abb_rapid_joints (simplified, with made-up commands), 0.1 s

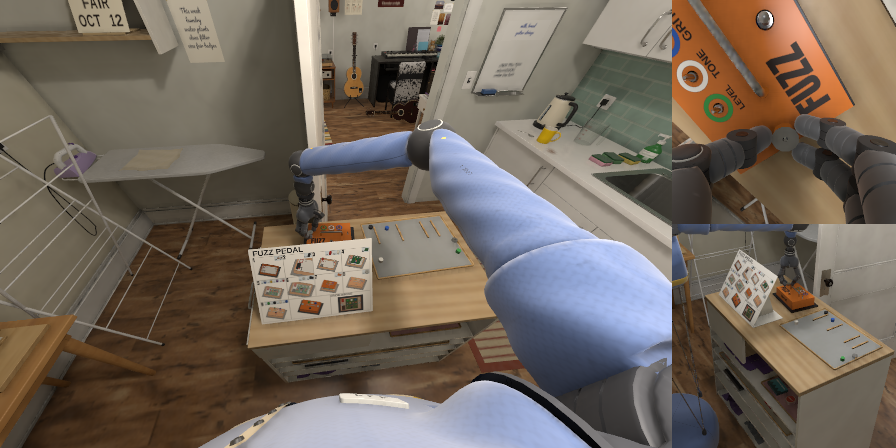R joints 85 12 -109 75 -69 0 18, 840 17 81, 0 0 -100, -72 70 0, 20, tips 0 -23 175, 15 19 177, -15 19 177. Torso joints 872. Base. Camera 138 -14 867, 68 -9 -73, -13 -99 0
MoveAbsJ [84.9,12.2,-109.2,75.0,-69.3,-0.1,17.7], v10, fine, tool0;
g_MoveTo 19.9;
Set_thumb [0.0,-23.1,175.4];
Set_index [15.2,19.5,177.2];
Set_middle [-15.2,19.2,177.1];
Set_torso [871.7];
Set_base [0.0,0.0,0.0];

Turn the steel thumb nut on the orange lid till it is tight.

MoveAbsJ [87.4,11.1,-114.1,75.5,-65.6,3.1,-5.8], v200, fine, tool0;
g_MoveTo 19.8;
Set_thumb [0.0,-22.9,175.4];
Set_index [15.2,19.9,177.3];
Set_middle [-15.2,18.3,177.1];
